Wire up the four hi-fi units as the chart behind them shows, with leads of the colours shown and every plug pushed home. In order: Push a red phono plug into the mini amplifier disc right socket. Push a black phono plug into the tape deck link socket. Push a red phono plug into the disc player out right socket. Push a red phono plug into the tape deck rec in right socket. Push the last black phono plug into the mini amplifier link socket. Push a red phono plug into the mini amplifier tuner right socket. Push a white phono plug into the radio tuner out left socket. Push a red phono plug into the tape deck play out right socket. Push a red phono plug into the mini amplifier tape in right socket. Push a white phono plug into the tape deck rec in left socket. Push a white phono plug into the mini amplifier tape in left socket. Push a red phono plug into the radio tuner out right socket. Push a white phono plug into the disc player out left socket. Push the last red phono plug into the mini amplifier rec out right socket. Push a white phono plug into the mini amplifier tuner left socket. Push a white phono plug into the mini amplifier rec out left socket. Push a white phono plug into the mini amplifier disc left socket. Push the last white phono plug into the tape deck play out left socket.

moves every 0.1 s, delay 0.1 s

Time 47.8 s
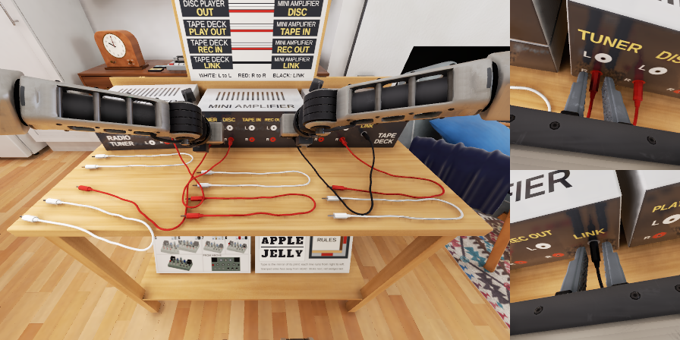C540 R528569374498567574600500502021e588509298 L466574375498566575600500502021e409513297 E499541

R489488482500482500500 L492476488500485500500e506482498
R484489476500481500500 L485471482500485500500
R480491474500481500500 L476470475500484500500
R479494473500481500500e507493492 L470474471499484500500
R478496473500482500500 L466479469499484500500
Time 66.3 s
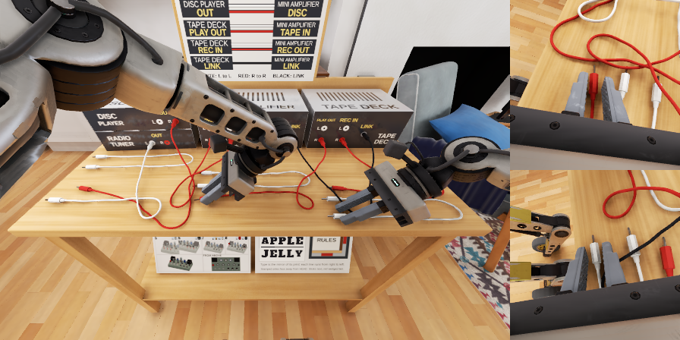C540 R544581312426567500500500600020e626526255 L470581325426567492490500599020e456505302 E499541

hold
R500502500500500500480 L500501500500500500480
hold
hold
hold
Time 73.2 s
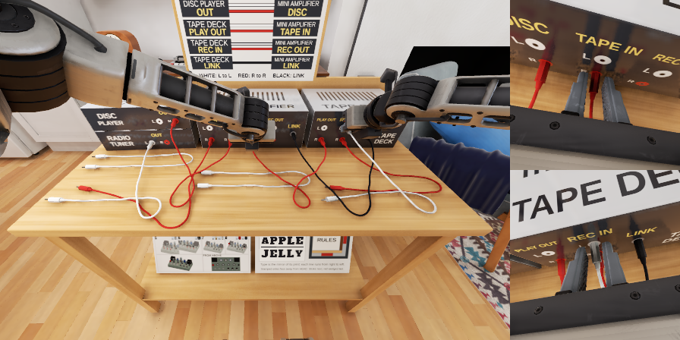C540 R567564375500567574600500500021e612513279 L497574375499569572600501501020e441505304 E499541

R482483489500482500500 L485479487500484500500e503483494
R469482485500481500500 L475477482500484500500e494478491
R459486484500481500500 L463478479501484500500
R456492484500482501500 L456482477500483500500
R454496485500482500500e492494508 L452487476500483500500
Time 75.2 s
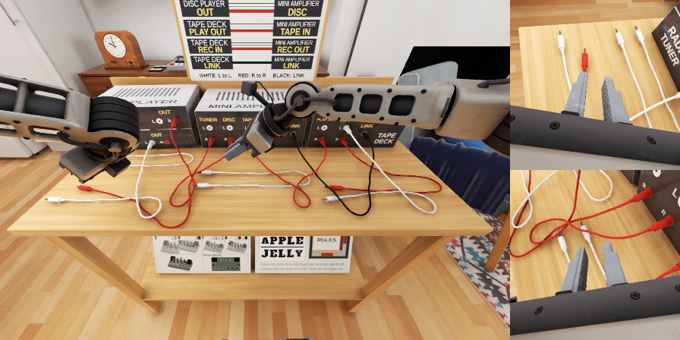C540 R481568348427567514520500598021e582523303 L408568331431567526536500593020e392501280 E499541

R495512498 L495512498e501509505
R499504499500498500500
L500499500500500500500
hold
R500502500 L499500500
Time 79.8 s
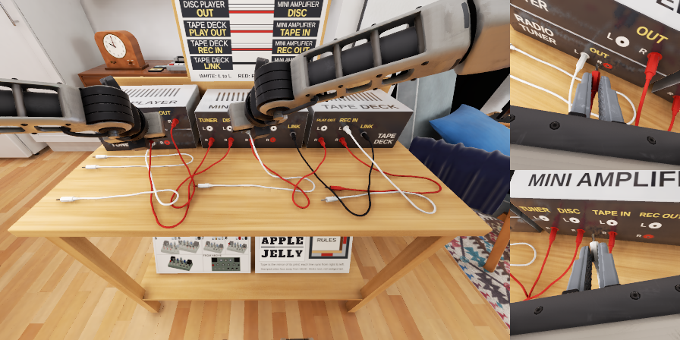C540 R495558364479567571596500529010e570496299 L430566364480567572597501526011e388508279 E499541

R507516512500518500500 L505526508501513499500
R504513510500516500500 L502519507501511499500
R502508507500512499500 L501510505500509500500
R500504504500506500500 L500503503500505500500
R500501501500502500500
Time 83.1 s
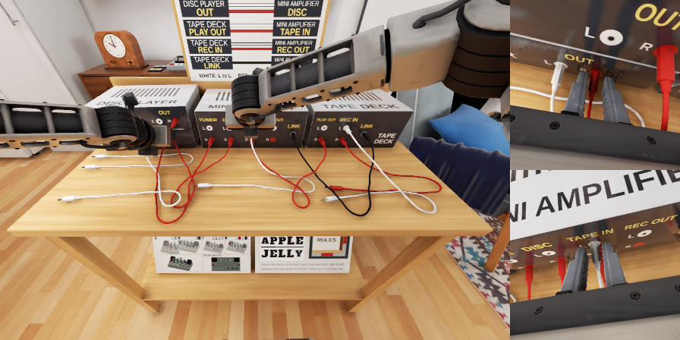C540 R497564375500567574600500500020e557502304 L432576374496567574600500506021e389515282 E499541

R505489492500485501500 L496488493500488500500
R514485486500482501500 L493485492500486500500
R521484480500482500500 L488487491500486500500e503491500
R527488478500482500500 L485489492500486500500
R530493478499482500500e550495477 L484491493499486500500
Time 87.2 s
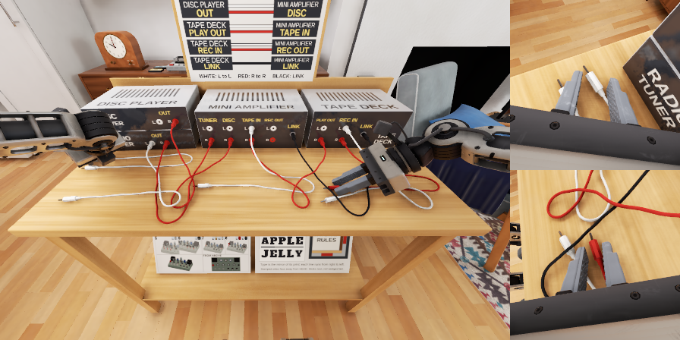C540 R548581332426567508510500599020e621526266 L384581363439567542557500582033e385520280 E499541

hold
hold
R500502501500500499480 L498503501500500500466
hold
hold
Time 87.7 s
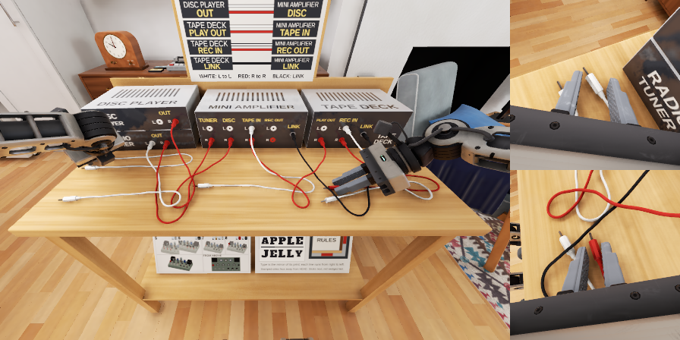C540 R549581332426567508510500599011e621526266 L384581363439567543558500581026e385520280 E499541

hold
hold
hold
R502499500 L500492500499503500500
R505497500 L501481500499507500500
R508494499 L504473501500510500500
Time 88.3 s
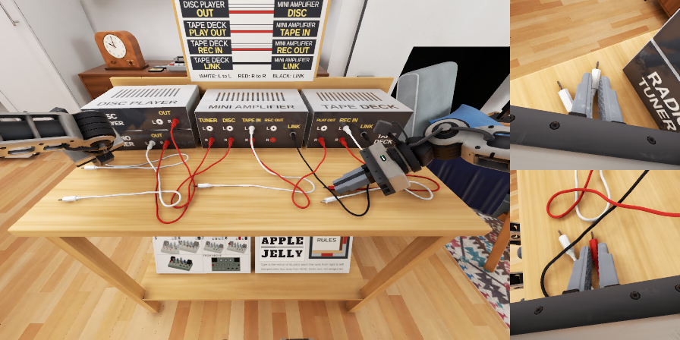C540 R549581332427567507510500599010e622526265 L383579363440567545560501580010e384519277 E499541

R509490500500502500500 L506473500500510500500
R505479501500508500500 L508475500500509500500
R499469502500514500500 L510476500500509500500
R494464505500517500500 L512477500500510500500
R491465508500518500500 L514478500501510500500e497493492
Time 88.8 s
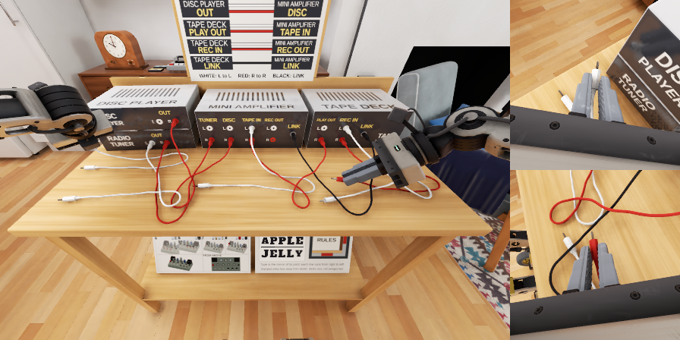C540 R552572332428568516521500598010e624524260 L387566363448567553572501569010e381516272 E499541

R487467511500519500500 L516481500500509500500e498492493
R483471513500519501500 L519483500500509500500e499493495
R478476516500518501500e492480513 L521485500500509499500
R475480519500518500500 L522487500500510500500
R473486521500519500500 L523489500500510500500
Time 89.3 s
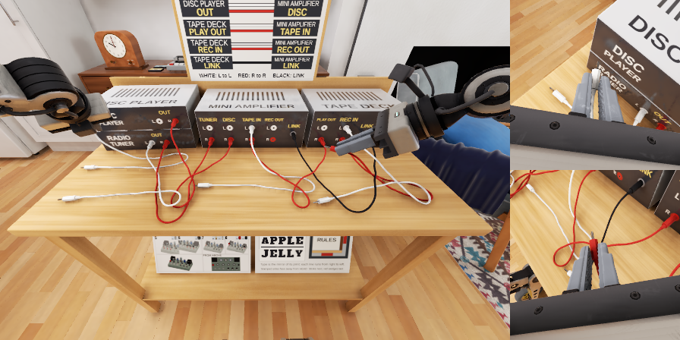C540 R544555339437567539553500585010e623517261 L396556363459567562584500555010e380512268 E499541

R472492522500519500500 L525492500500509500500
R472497523499519500500 L526494500500509500500
R472502523499519500500 L526496500500510500500
R473508523500519501500 L526497501500510499500
R475512522501519501500 L526499501500509499500
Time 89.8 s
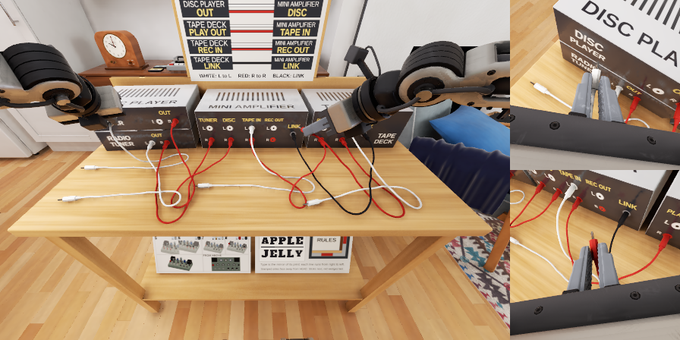C540 R528552351455568558579500562010e610503276 L410551363471566569592501539010e380511269 E499541

R477517522500519500500 L526502501500509500500
R478521521500519500500 L526504501500510500500e505496506
R481526518500519501500 L525505502500510500500
R486529516501519501500e463511526 L525507503500509500500
R491531514500518500500 L523512505500509500500
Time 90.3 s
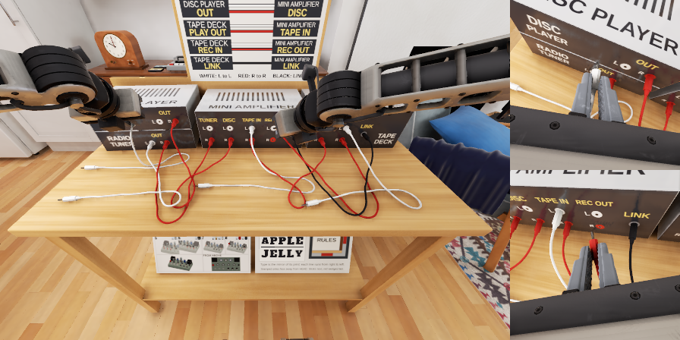C540 R516562362477568570595500531010e591502294 L424552363483567573598500522010e382510272 E499541

R494530511500518500500 L519513507500509500500
R497521508500516500500 L511511508500508499500
R500511506500512500500 L504507507500506500500
R501503503500506500500 L500503504501504500500
R501501501500502500500
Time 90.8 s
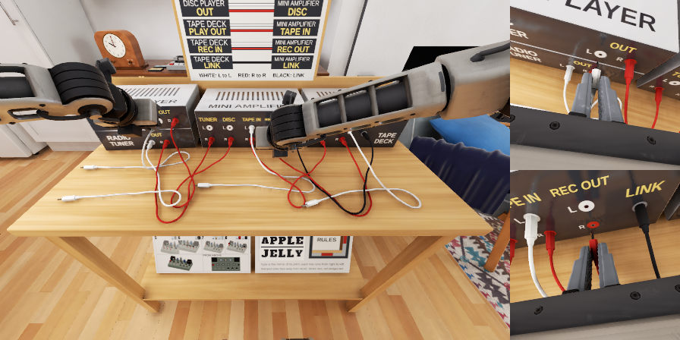C540 R513574368499568574600500502010e576509303 L432558367494567574600500507010e384511275 E499541

L500500500500500500500
hold
hold
R500500503 L500500504499500500500
R500501506 L500500508498500500500
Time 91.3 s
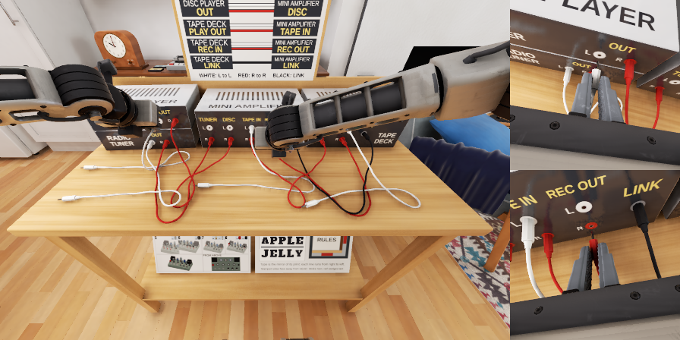C540 R513574368500567574600500500010e575509303 L432558367495566575600501506010e384512275 E499541

R500501508 L500501509498500500500
R500500508 L500500508
R500499505 L500500505
R500500503 L500500503
hold
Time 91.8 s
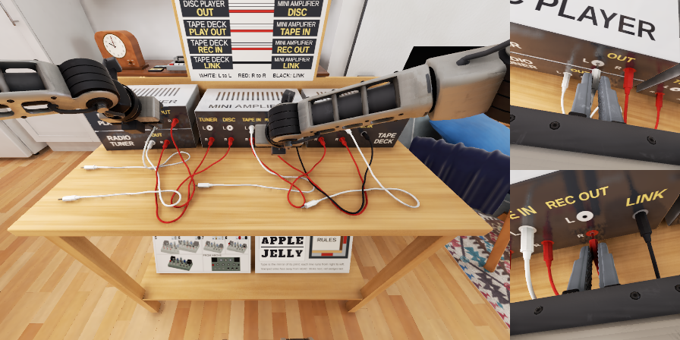C540 R513574371500568574600500500010e574510304 L432558371495568573600501506010e386511278 E499541

hold
R500500506 L500500506e503497503
R500500510 L499500510e505496505
R500500512 L499500511
R500500511 L499500511
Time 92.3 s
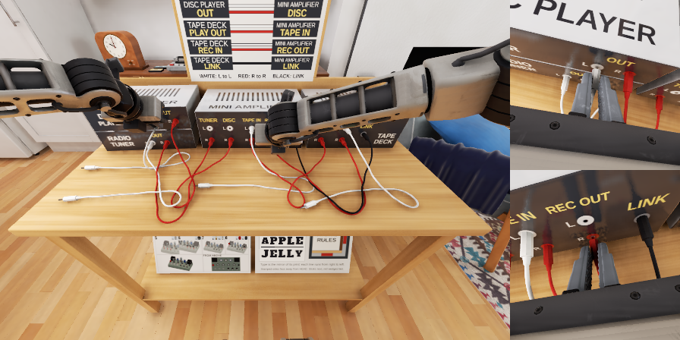C540 R513575373500568573600500500010e574510304 L432558372495569572600501506010e387511279 E499541

R500500511 L499500511
R500500511 L500500509
R500500506 L500500505
R500500501 L500500502
L500500501
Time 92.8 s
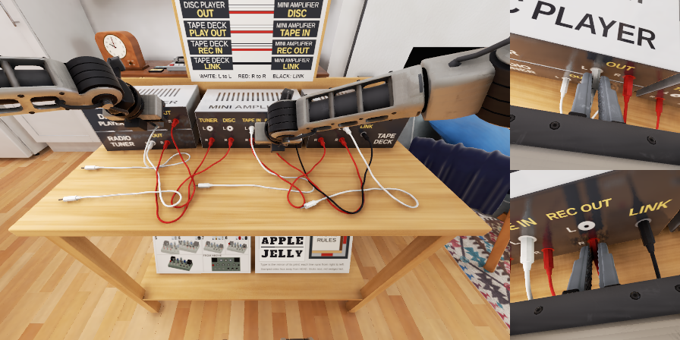C540 R513575374500568573600500500010e573511304 L432558373495569572600501506010e388510280 E499541

hold
hold
hold
hold
hold
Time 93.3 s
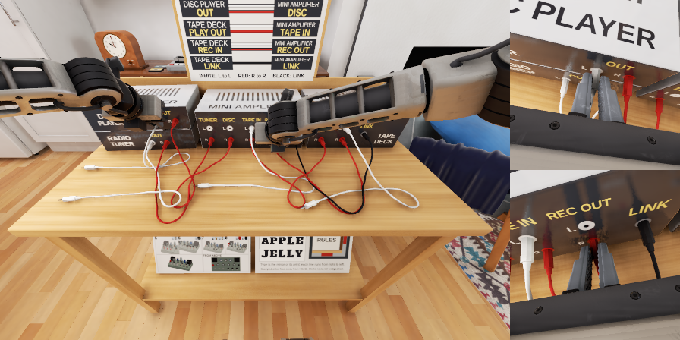C540 R513575374500568574600500500010e573511304 L432558373495568573600501506010e387511279 E499541

R500500501500500500510 L500500501500500500510
R500500500
L500500500
R500499498501499500500 L500499498501499500500
R501494495500492500500e510492495 L498495494501493500500
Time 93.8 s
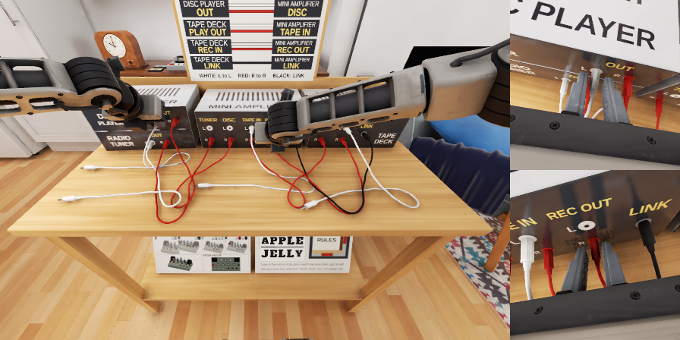C540 R513575374500568574600500500020e573511304 L432558373495568573600501506020e388510279 E499541

R502488491500485500500 L496490489500488500500
R503485488500481500500 L494489485500485500500
R504487486500481500500 L492493483500484500500
R506489485500481501500 L490496483500484500500
R508491483500481501500 L490497483500485500500
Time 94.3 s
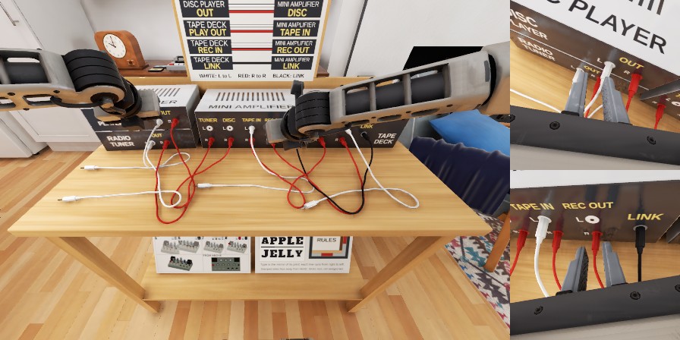C540 R515568368479567571596500529020e585506299 L429554366478568570596500530020e388508279 E499541

R509492483500481500500e526492481 L489500482500485500500
R509493482500481500500 L489501482500485500500
R509495482499481500500e524500481 L488503482500484501500
R510497482499481500500e523505482 L489503482500484501500e504496502
R510497482500481500500e521505483 L489504482500485500500e503495501
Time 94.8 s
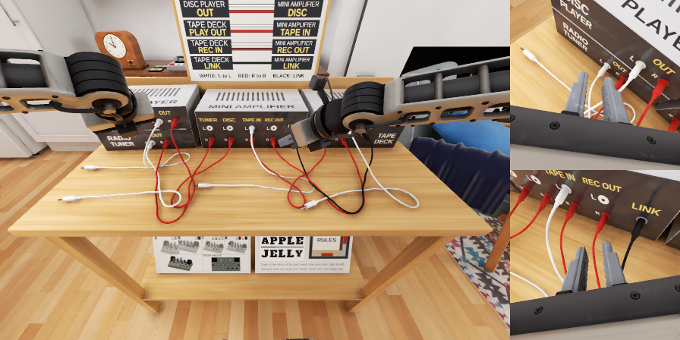C540 R520565358455568558579501561020e599504288 L423554356459567561583500556020e389507279 E499541

R510496482501481499500e520508484 L489504482500485500500
R510498482500480499500 L488505483499484500500
R510499482500480500500 L488506484499484500500
R510499481500480500500 L489506483500485501500
R510500481500480500500 L489506483500485501500
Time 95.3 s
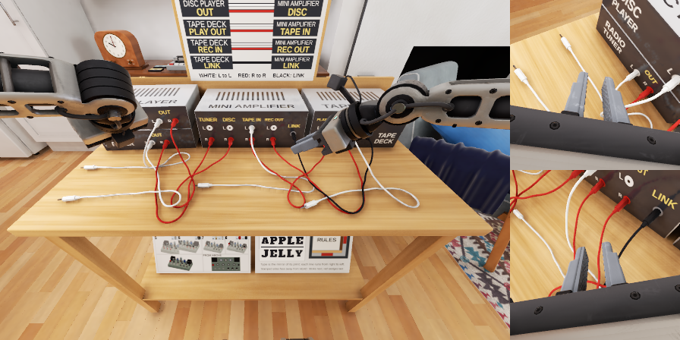C540 R525563349437567539553500585020e611511280 L416557347443568547564500577020e390506280 E499541

R510501481500480500500 L489507483500485500500
R511501481500481500500 L489507483500484500500
R511502482500481500500 L489508483500484500500
R511503482500480500500 L490508484500485500500
R511504482500480500500 L489509484500485501500
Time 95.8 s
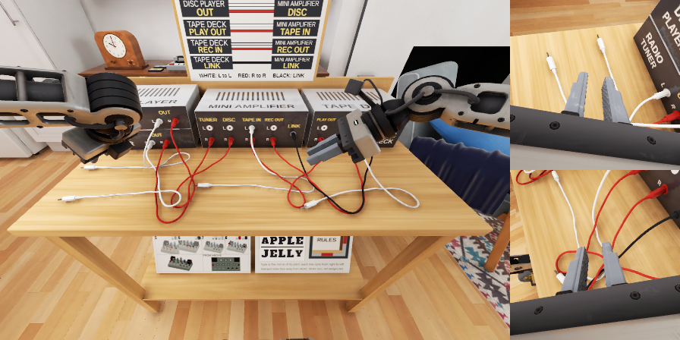C540 R531564338428567514520500598020e616520275 L410561338432567529539500592020e390508281 E499541

R511504482500481500500 L489510484499484501500
R511506482500481500500 L490510485499484500500
R511508483500481500500 L491511485500485500500e501502502
R510509484500481500500 L491512486500485500500e502499502
R509512485500481500500 L491513487500485500500e504497503
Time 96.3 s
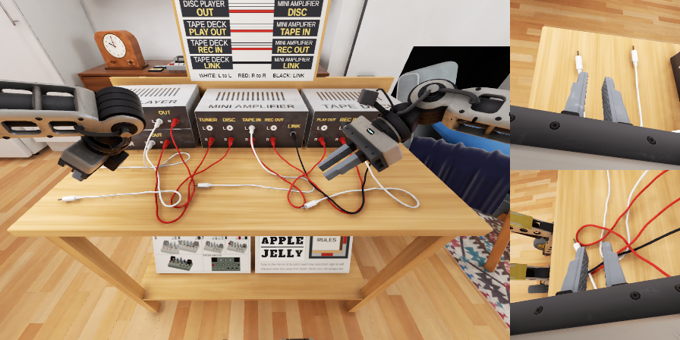C540 R537567329427567488484500599020e617524275 L405567329426567508511500599020e390511282 E499541

R507515488500484500500 L493516490500487500500
R506516492500488500500 L495516493500491500500
R503511496 L498511495500495500500
R501504499500498499500
L500500500
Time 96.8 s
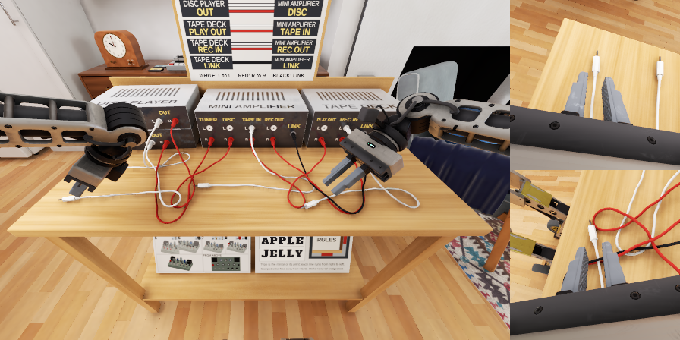C540 R540573324431567473463500593020e615527278 L402573325426567495493500600020e391512284 E499541

R500500500
hold
hold
R488502495500503500503e501495498 L488502499
R477505490500506500500 L476505499500501500500
R475511490500507500500 L474512498
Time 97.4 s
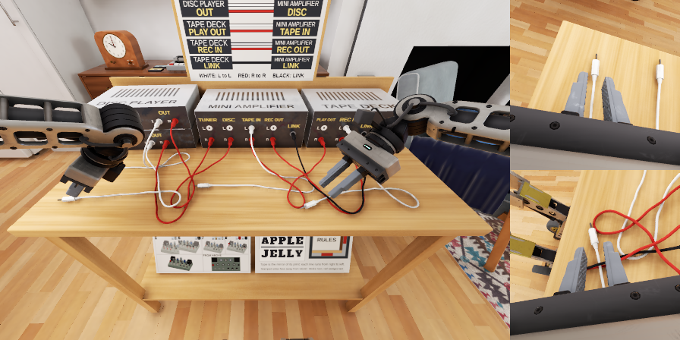C540 R537574322431568474465500594023e615526278 L398574325426567495493500600020e390512283 E499541

R482518492500507500500 L481518499500502500500
R490517496500506501500 L490517499
R497511499500505500500 L497512499
R500506500 L500506500
R500502500500501500500
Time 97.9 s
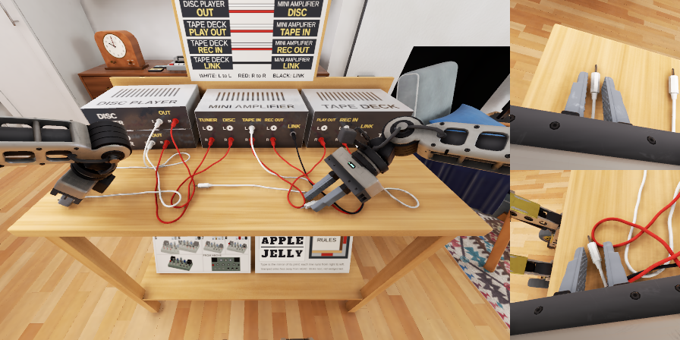C540 R530581320428567482476500597023e615528277 L391581325426567496495500600020e386516279 E499541

hold
hold
R500501500500500500477 L500502500499501499480
hold
L500502500
hold
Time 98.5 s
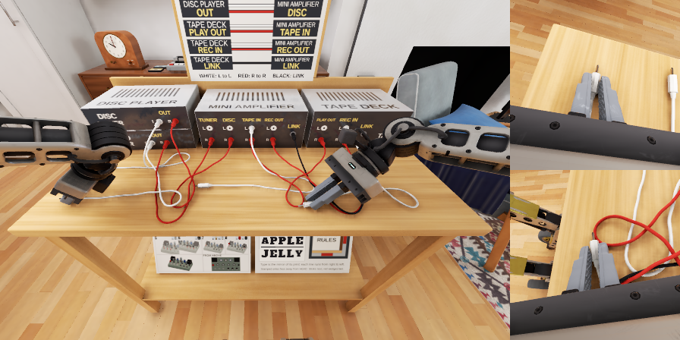C540 R530581320428567482476500597011e616528276 L391581325426567497496500600011e386516279 E499541

L500502499500500500500
hold
hold
R499490501500508500500 L501491500499506500500
R499478503500516500500 L503479502499514500500
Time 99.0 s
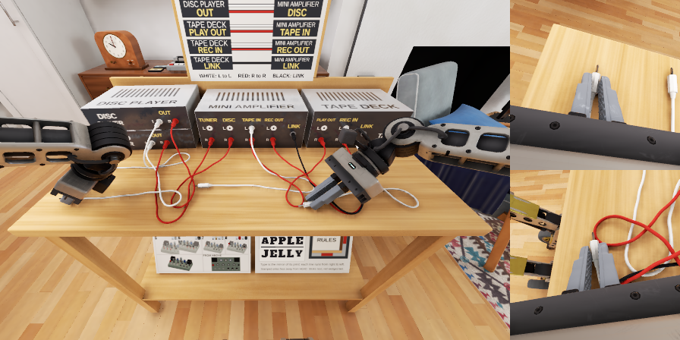C540 R530581320428567482476500597011e616528276 L391581325425567497496500600011e386516279 E499541

R499471504500519500500 L507467505500517500500e492485484
R498473506500519500500 L512464507500517500500e496483487
R496474508500518500500 L518465510500516500500e500484493
R496474510500518500500 L523468513500516500500e504486499
R495476513500519500500 L528472516500517500500e507485503
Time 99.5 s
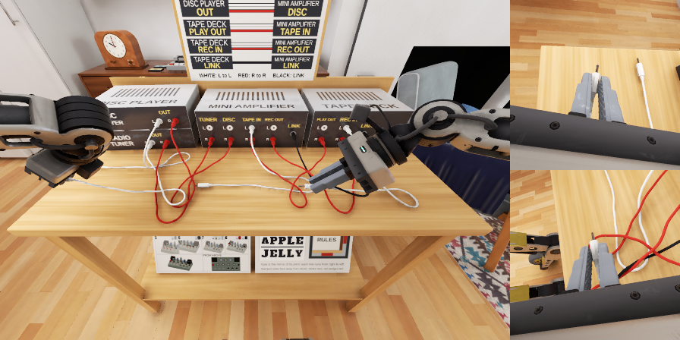C540 R529568322426567507509500600011e620523268 L397565328428567518525500597011e383509273 E499541

R494478515500519500500 L531477517500517500500
R492480517500519500500 L533482518500517500500
R492482519500520500500 L534485519500517500500
R491485521500520501500 L535488519500517499500
R491487523500519501500e486477513 L536491520500517499500
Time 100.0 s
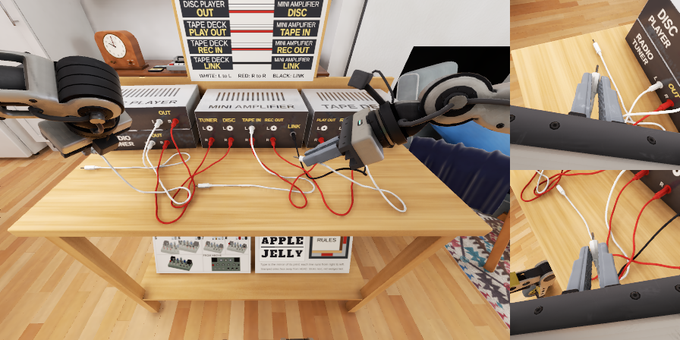C540 R526556331434568532543500590011e619516269 L414553337437567540554501584011e389502277 E499541

R490491524500519500500e483477516 L537494520500517500500
R490493525500519500500e480479518 L537496521501517500500
R490497526500520500500 L537499521501517500500e515494511
R490499526500520500500 L537501521500517500500
R491502526500520501500 L537502521500517500500
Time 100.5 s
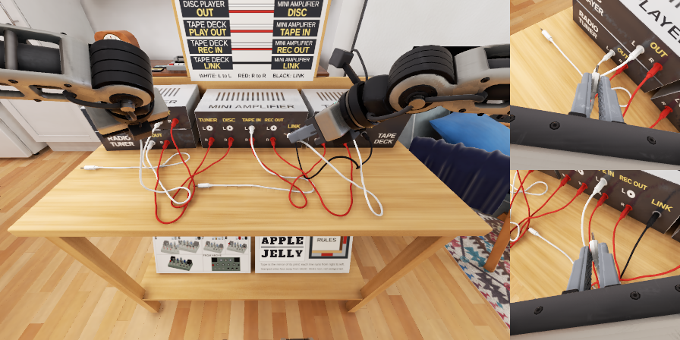C540 R520552344449567553572500569011e609504278 L434550348453566558578501563011e397499283 E499541

R491504525500519501500 L537505521500517499500
R491507525500519500500 L536508521500517499500
R491510524500520500500 L535510521500517499500
R492513523500520500500e468499522 L534513521501517500500e512506511
R493515521500519500500e467500520 L531517520501517500500e511507511
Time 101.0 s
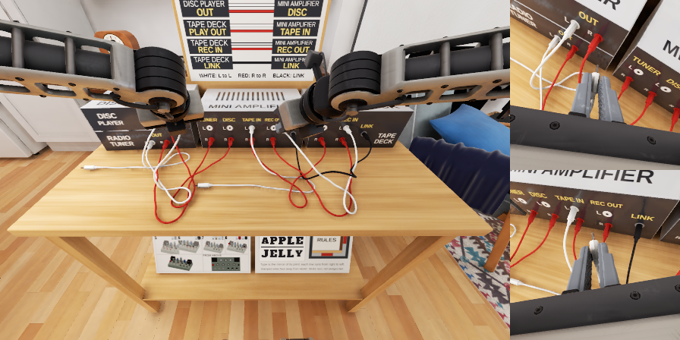C540 R515554358471567568592500539011e595501291 L454553359474567569594501535011e405501290 E499541

R496518519500519500500 L525522518500517500500
R497520516500519500500 L518523516500517499500
R498515512500516500500 L510518512500515499500
R499508507500512500500 L503510507500511500500
R501503503 L500504503500506500500
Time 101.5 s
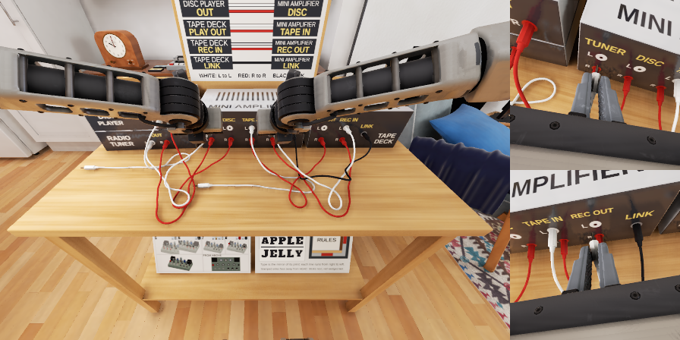C540 R513564368496568574600500506011e578504300 L466563368496567574600500505011e407507294 E499541

R501501501500502500500 L499501501
hold
hold
R500501503 L499499504
R501501507 L499499508
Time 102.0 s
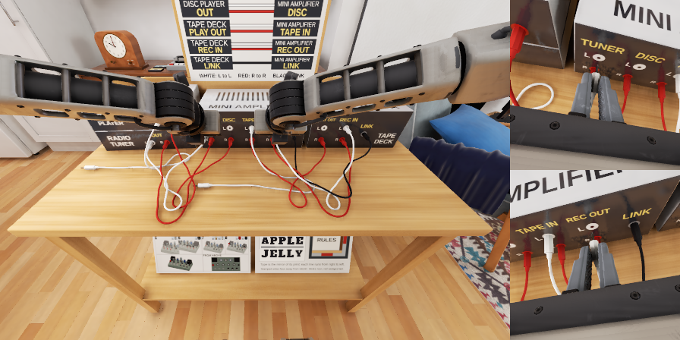C540 R513564369500568574600500500011e576505301 L466564369500567574600500500011e406508294 E499541

R501501509 L500500510
R500500509 L501500509
L500500505
R500500503
hold
